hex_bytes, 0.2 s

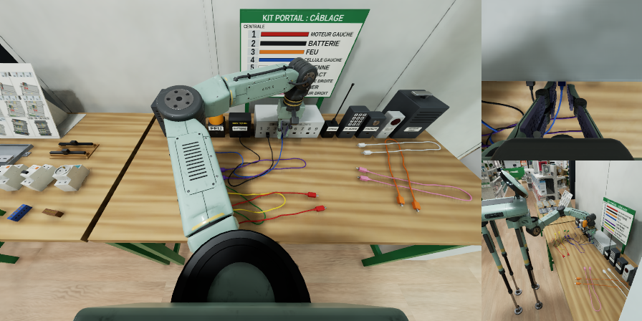R 179 448 526, 0 100 9, 100 0 -1, 19. Base. Head 0 50. Camera 509, 0 77 64, 100 0 0

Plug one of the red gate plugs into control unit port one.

77A8286587EE8028E2D79800800800800800
